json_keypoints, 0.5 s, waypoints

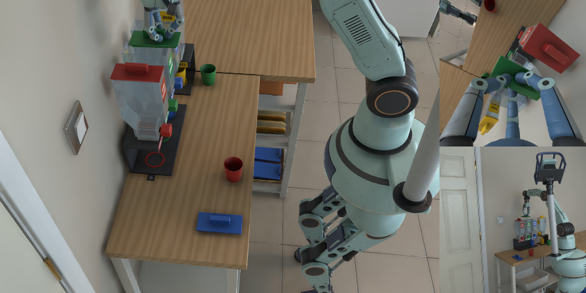R 553 -41 1241, 1 1 -100, 100 1 1, 10, tips 0 -11 146, 13 7 146, -12 6 146. Base. Camera 317 843 1878, 7 -64 -76, -99 -10 -1
{"arm": {"points": [552.0, -42.4, 1360.7, 537.7, -41.6, 1240.6, 567.6, -41.2, 1240.8], "thumb": [0.0, -11.3, 145.7], "index": [12.6, 6.9, 146.0], "middle": [-11.6, 6.4, 146.3]}, "base": [0.0, 0.0, 0.000]}

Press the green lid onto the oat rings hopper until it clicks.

{"arm": {"points": [589.1, -65.2, 1336.5, 580.5, -64.9, 1216.4, 600.4, -64.6, 1216.6], "thumb": [0.0, 3.1, 137.3], "index": [-9.4, -3.1, 132.0], "middle": [9.4, -4.6, 131.3]}, "base": [-0.1, 0.1, 0.000]}
